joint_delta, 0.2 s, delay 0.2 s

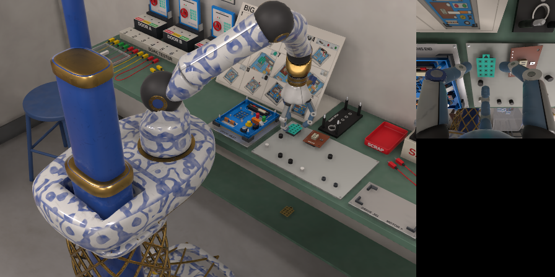R joints -125 -50 -131 109 -53 47 144, 481 -136 41, 0 -1 -100, -49 -87 1, 58, tips 0 -37 147, 32 18 147, -32 18 147. Torso joints 525. Base. Camera -719 -900 1061, 57 54 -61, 68 -73 -2

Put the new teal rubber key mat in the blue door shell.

R491486487496487490507495t500502500i497499500m503499500
